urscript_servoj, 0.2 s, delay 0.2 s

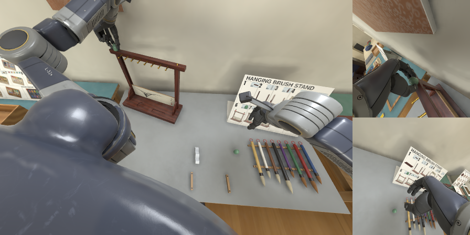R joints 32 83 -75 118 53 -100 76, 443 -78 280, -1 0 -100, 100 0 -1, 28, tips 15 25 125, 24 68 126, 6 68 126, -10 40 66, -22 39 60. L joints 75 102 -80 64 60 -97 77, 440 642 370, 0 0 -100, 5 -100 0, 18, tips 15 -29 125, 24 -62 126, 6 -64 125, -10 -40 65, -21 -39 59. Torso joints 567. Base. Head 34 57. Camera 91 40 675, 45 30 -84, 55 -83 0
servoj([0.5595, 1.4470, -1.3160, 2.0535, 0.9297, -1.7393, 1.3287]) # right
rq_move(181) # right
set_thumb([0.015, 0.025, 0.125]) # right
set_index([0.024, 0.068, 0.126]) # right
set_middle([0.006, 0.068, 0.126]) # right
set_ring([-0.010, 0.040, 0.066]) # right
set_little([-0.022, 0.039, 0.060]) # right
servoj([1.3107, 1.7873, -1.4016, 1.1135, 1.0509, -1.6964, 1.3386]) # left
rq_move(206) # left
set_thumb([0.015, -0.029, 0.125]) # left
set_index([0.024, -0.062, 0.126]) # left
set_middle([0.006, -0.064, 0.125]) # left
set_ring([-0.010, -0.040, 0.065]) # left
set_little([-0.021, -0.039, 0.059]) # left
set_torso([0.567])
set_base([0.000, 0.000, 0.0000])
set_head([0.5850, 1.0009])

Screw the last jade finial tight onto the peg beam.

servoj([0.5578, 1.4493, -1.3128, 2.0539, 0.9326, -1.7424, 1.3297]) # right
set_little([-0.021, 0.039, 0.060]) # right
servoj([1.4491, 1.7561, -1.3353, 1.2251, 1.1302, -1.4963, 0.9744]) # left
rq_move(249) # left
set_thumb([0.017, -0.054, 0.115]) # left
set_index([0.022, -0.051, 0.121]) # left
set_middle([0.005, -0.052, 0.120]) # left
set_ring([-0.010, -0.040, 0.061]) # left
set_little([-0.020, -0.039, 0.055]) # left
set_torso([0.566])
set_base([0.000, 0.000, -0.0006])
